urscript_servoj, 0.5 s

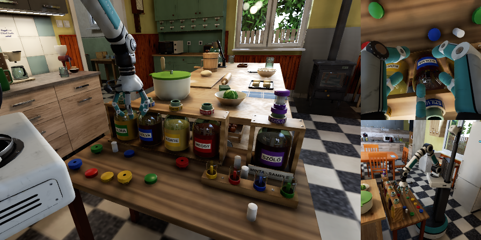R joints -31 29 107 -1 44 -15, 506 264 217, 1 0 -100, 69 73 0, 69, tips 0 -42 146, 40 -13 146, 25 35 146, -25 34 147, -40 -13 146. Torso joints 693. Base. Camera 117 -390 491, 65 65 -40, 69 -72 -3
servoj([-0.5355, 0.5016, 1.8630, -0.0096, 0.7718, -0.2694])
rq_move(144)
set_thumb([0.000, -0.042, 0.146])
set_index([0.040, -0.013, 0.146])
set_middle([0.025, 0.035, 0.146])
set_ring([-0.025, 0.034, 0.147])
set_little([-0.040, -0.013, 0.146])
set_torso([0.693])
set_base([0.000, 0.000, 0.0000])

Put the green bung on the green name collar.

servoj([-0.7416, 0.6423, 1.8528, -0.0001, 0.6419, -0.2104])
set_thumb([0.000, -0.043, 0.146])
set_middle([0.026, 0.034, 0.147])
set_ring([-0.025, 0.034, 0.146])
set_base([0.000, 0.000, 0.0001])
